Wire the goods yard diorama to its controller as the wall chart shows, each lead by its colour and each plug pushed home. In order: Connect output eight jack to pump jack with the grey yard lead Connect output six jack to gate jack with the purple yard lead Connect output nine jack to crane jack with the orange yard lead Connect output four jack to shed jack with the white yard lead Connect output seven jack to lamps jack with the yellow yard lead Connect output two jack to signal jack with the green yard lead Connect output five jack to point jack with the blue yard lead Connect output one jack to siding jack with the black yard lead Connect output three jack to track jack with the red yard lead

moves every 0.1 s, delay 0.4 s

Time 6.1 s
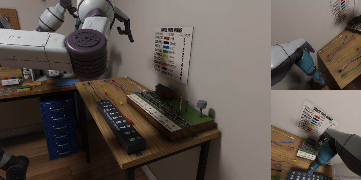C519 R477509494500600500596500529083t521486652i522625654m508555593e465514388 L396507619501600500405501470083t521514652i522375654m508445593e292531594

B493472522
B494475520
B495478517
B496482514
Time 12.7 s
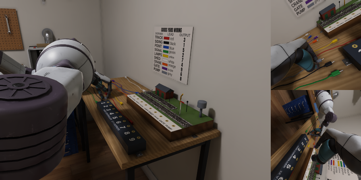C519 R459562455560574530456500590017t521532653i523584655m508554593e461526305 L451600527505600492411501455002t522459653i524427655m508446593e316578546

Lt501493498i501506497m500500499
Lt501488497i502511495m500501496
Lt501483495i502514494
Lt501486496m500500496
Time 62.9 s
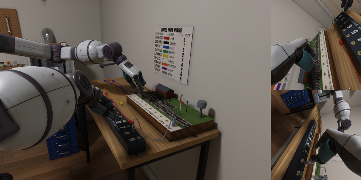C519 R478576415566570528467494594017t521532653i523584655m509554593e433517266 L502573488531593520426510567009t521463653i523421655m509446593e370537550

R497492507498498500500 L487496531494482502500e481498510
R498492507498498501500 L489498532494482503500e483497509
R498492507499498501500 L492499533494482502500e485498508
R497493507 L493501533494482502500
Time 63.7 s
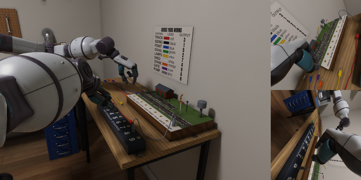C519 R476570421563572529462496592017t521532653i523584655m509554593e438517270 L491571515514598513402512518009t521463653i523421655m509446593e355537558

R497491507 L505509533494482502500
R497492507499499500500 L505512532494483502500
R498492507498498501500 L505516529494483502500e503503498
R498492508 L505520525494482502500e504504497
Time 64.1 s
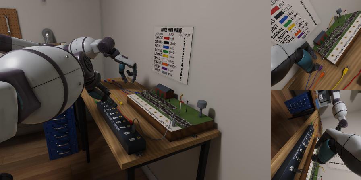C519 R474566424562573529459498591017t521532653i523584655m509554593e440516273 L491573529508600505401509490009t521463653i523421655m509446593e352538559

R498492507499498501500 L503524516495483502500
R497494506 L501526506496485502500
R498496503 L500517500498491501500
hold
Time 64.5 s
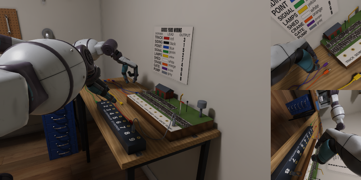C519 R473562427561574529457499590017t521532653i523584655m509554593e443516276 L493580541505600496407503464009t521463653i523421655m509446593e353540558

hold
hold
hold
hold
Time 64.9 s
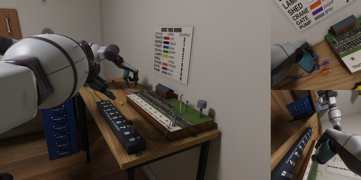C519 R472561429560574530456499590017t521532653i523584655m509554593e445515277 L493587543504600492413500451009t521463653i523421655m509446593e354543556

L504509494
L507518489
L507522488499499500500
L506519491
L503517494
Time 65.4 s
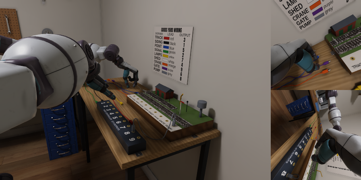C519 R472561429560574530456499590017t521532653i523584655m509554593e445515277 L493587543504600493412500452009t521463653i523421655m509446593e355544556

L501515497
L500511499
L500509499e501501499
L500508500e500499500
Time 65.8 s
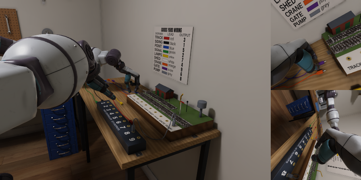C519 R472561429560574530456499590017t521532653i523584655m509554593e445515277 L496595538504600492413499451009t521463653i523421655m509446593e357548553

L500506500
L500505500
hold
L500505500500500501500
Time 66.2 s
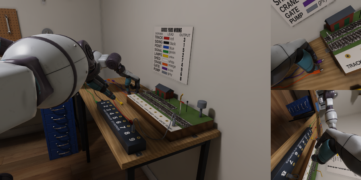C519 R472561429560574530456499590017t521532653i523584655m509554593e444515277 L496600538504600492413499451009t521463653i523421655m509446593e357549552

Lt500496500i500502500
Lt500495500i500503500
L499504500t500494500
Lt500494500i500504500
Lt500495500i500505500
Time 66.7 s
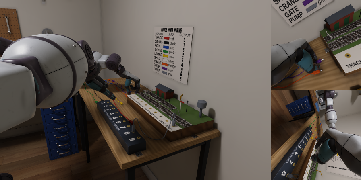C519 R472561429560574530456499590017t521532653i523584655m509554593e444515277 L496600538505600492413500451009t521463653i523422655m509446593e357549552

Lt500495500
Lt500495500i501506500
Lt500495500i501508500
Lt500497499i501506498m500500499
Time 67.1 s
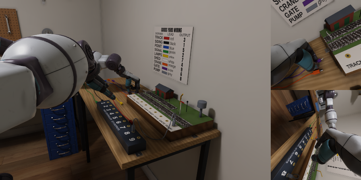C519 R472561429560574530456499590017t521532653i523584655m509554593e445515277 L496600538505600492413500451001t521456653i523423655m509446593e357549552

Lt501492497i502511496m500500497
Lt502487495i503516494m500501496
Lt502486495m500500496
Lt502486495i502516495m500500496
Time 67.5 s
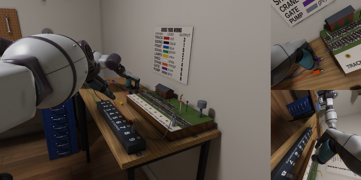C519 R472561428560574530456499590017t521532653i523584655m509554593e445515277 L496600538505600492413501451000t521454654i523425657m509446593e357549552

Li502516495m500500496
Lm500500496
Lm500500496
hold
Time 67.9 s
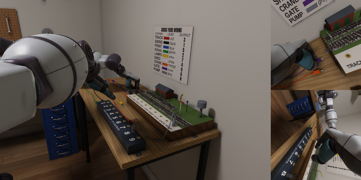C519 R472561429560574530456499590017t521532653i523584655m509554593e444515277 L496600538505600492413500451000t521453653i524426655m509446588e357549552

L499501500m500500496
L499495500
L500486500m500500497
L501477499m500499498
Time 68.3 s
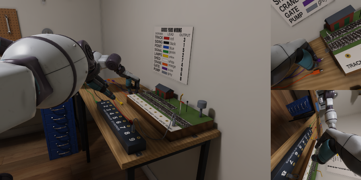C519 R472561429560574530456499590017t521532653i523584655m509554593e445515277 L496600538505600492413500451000t521453653i524426655m509446584e357549552

L499471496498500498500
L497466492495500494500
L495460488491500491500e484494510
L494455483489499488500e482495510
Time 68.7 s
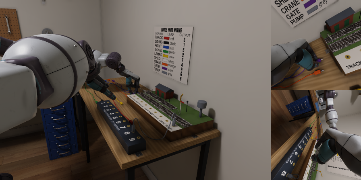C519 R472561429560574530456499590017t521532653i523584655m509554593e445515277 L496595538504600492413500451000t521453653i524427655m509445580e358547553

L493453479488499487500e480498509
L493453476487500487500e481500507
L493453476487500487500e483501506
R501499500 L494454476487500487500e484502505
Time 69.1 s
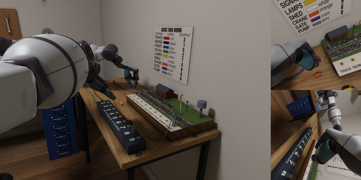C519 R472561429560574530456499590017t521532653i523584655m509554593e444515277 L495578532517597482414506450000t521453653i524427655m509445579e352545557

R500492503499499500500 L494460478488500488500
R499479507499497500500 L495464482490500489500t504486496m500499499
R498475520500496500500e515493516 L495467485490500490500
R497481537500495500500e527496534 L493463487490499489500
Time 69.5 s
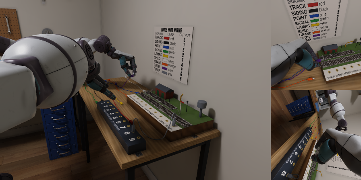C519 R472561429560574530456499590017t521532653i523584655m509554593e444515277 L493558521535587465416513448000t521453653i524427655m509445579e345545559

R496490550500495500500e534501547 L491460497489499488500
R495495555500495500500 L488463513489500488500
R494498555500495500500 L487469529488500488500
R494498554500495499500 L485477539488500488500e463497508
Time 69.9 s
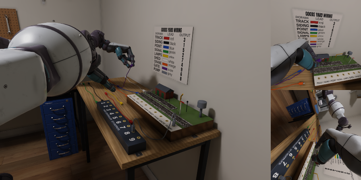C519 R471552437558574533451500587017t521532653i523584655m509554593e451513285 L491541513549574454419520445000t521453653i524427655m509444579e340547560

R494499554500494499500 L485484545488500488500e461497508
R494499554501494500500 L486487548489499487500e463497506
R494501554501495500500 L487490548490499489500e468495505
R495499554501495500500 L488488548492499491500e473490506
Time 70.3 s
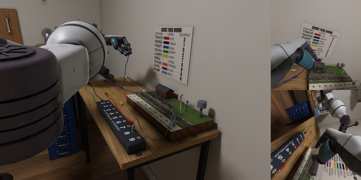C519 R469551460556575536445500583017t521532653i523584655m509554593e464516308 L486527523560557444423524441000t521453653i524427655m509444579e329546562

R495500553500494500500 L487488547494500494500
R495499553500494500500 L487487546
R494498554501494499500e506498553 L488484545
R494499554501495499500e504496551 L488484544
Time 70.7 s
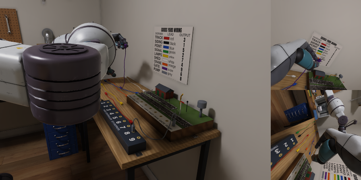C519 R466550484552575541438500579017t521532653i523584655m509554593e472517331 L480520542568538438427528437000t521453653i524427655m509444579e315543565

R495500554501495500500 L489479542
R495501553500495500500 L490472538
R495499553500494500500 L492464530
R495499553501494499500 L495458520
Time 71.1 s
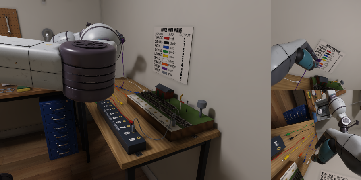C519 R463550507549575545432500573017t521532653i523584655m509554593e474516354 L474513561569535437428528437000t521453653i524427655m509444579e310539567

R495500554501495499500e491500551 L497453511e510481505
R495500553501495500500e488499552 L499450504e511479505
R495499551501495500500e486500550 L500452501e513480504
R496499548501495499500e484502547 L501456500e514483503
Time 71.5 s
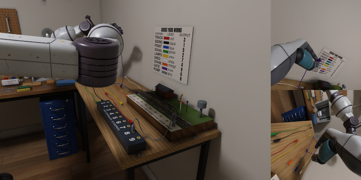C519 R461550531545575549426500567017t521532653i523584655m509554593e473517377 L471499575569535437428528437000t521453653i524427655m509444579e313535568

R497500542501496499500e484502541 L501462500e513485502
R497500534501497500500e486502533 L501468500e510487501
R498499522501498500500 L500478500
R500500509 L500490499500499499500
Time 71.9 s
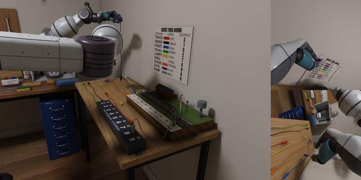C519 R458550553541575552421500561017t521532653i523584655m509554593e466517399 L471479576569535437428528437000t521453653i524427655m509444579e319527569

hold
hold
R500500500
hold
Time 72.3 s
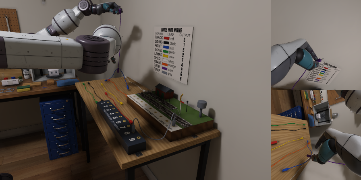C519 R457550563539575554419500559017t521532653i523584655m509554593e462517409 L471469576569535437428528436000t521453653i524427655m509444579e322523570

hold
hold
hold
hold
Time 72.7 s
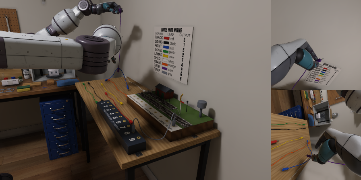C519 R457550563539575554419500559017t521532653i523584655m509554593e462517409 L471470576570535437429528436000t521453653i524427655m509444579e322523570

hold
hold
hold
hold
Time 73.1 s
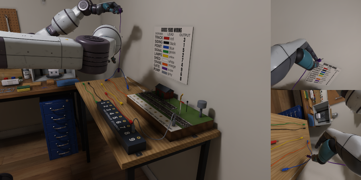C519 R457550563539575554419500559017t521532653i523584655m509554593e462517409 L471469576570535437429528436000t521453653i524427655m509444579e322523570

hold
hold
hold
hold
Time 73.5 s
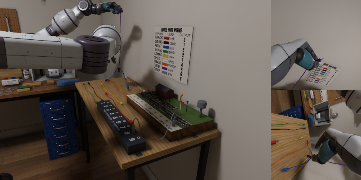C519 R457550563539575554419500559017t521532653i523584655m509554593e462517409 L471470576570535437429528436000t521453653i524427655m509444579e322523570

hold
hold
hold
hold
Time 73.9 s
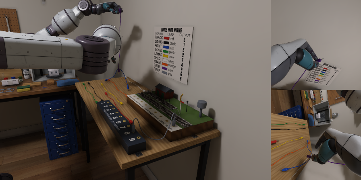C519 R457550563539575554419500559017t521532653i523584655m509554593e462517409 L471470576570535437429528436000t521453653i524427655m509444579e322523570

hold
hold
hold
hold
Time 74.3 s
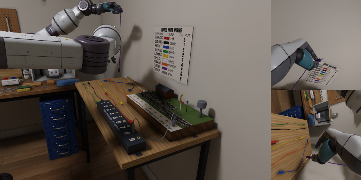C519 R457550563539575554419500559017t521532653i523584655m509554593e462517409 L471470576570535437429528436000t521453653i524427655m509444579e322523570

hold
hold
hold
hold
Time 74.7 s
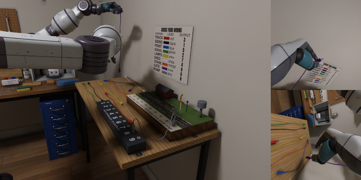C519 R457550563539575554419500559017t521532653i523584655m509554593e462517409 L471470576570535437429528436000t521453653i524427655m509444579e322523570

hold
hold
hold
Lt504485495i502514495
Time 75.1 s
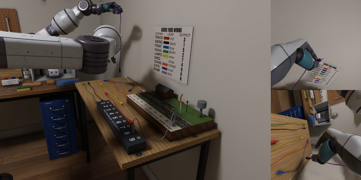C519 R457550563539575554419500559017t521532653i523584655m509554593e462517409 L471470576570535437429528436000t521453653i524427655m509444579e322523570

hold
hold
hold
hold
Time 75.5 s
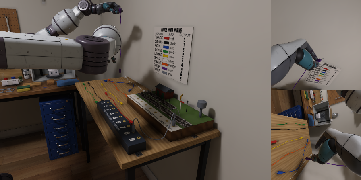C519 R457550563539575554419500559017t521532653i523584655m509554593e462517409 L471470576570535437429528436000t521453653i524427655m509444579e322523570

hold
R505510507501502499500
R510522514501505499500
R513531519502507499500
R515531521503507498500
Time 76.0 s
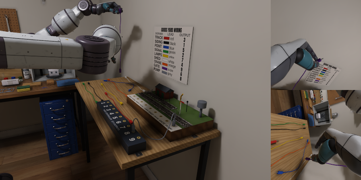C519 R457550563539575554419500559017t521532653i523584655m509554593e462517409 L471470576570535437429528436000t522453653i524427655m509444579e322523570

R515528520503506498500e490509515
R514523517502506498500e492499515
R513513515e493492515
R513508514e491497515
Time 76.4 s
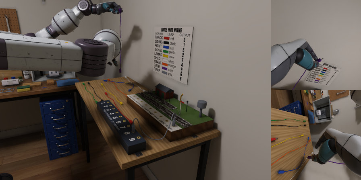C519 R461559569544573552424500564017t521532653i523584655m509554593e458523414 L471470576570535437429528436000t522453653i524427655m509444579e322523570

R512503512e491500513
R509503509
R505501505
hold
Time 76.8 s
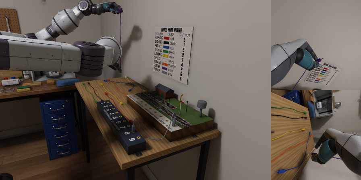C519 R467567576548571551428500569017t521532653i523584655m509554593e454522421 L471470576570535437429528436000t522453653i524427655m509444579e322523570

hold
R500500500
hold
hold
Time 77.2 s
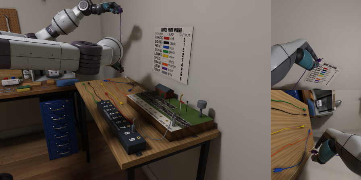C519 R470568580548571551428500569017t521532653i523584655m509554593e452523424 L471470576570535437429528436000t522453653i524427655m509444579e322523570

R501500500t500502500i500498500
R502499499t500505500i500495500
R502499499t500505500i500495500
Rt500505500i501494500
Rt500504500i501494500
